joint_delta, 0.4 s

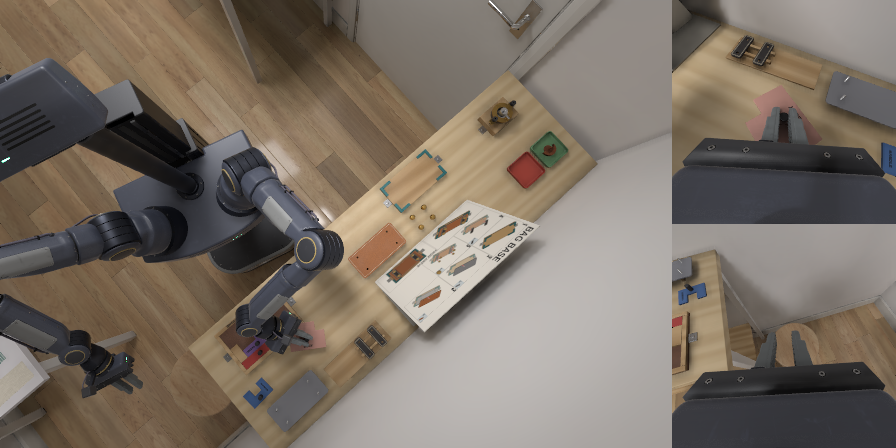R joints 86 23 60 126 28 -8 103, 458 -382 113, 74 2 -67, 3 -100 0, 21. L joints 6 60 40 103 67 -82 124, 569 124 76, 62 42 -66, 56 -83 0, 12. Torso joints 532. Base. Camera 391 305 1256, -9 5 -100, 45 90 1

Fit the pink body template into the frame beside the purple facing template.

R500500500500500500500500 L560439513624385670405489 B500500500
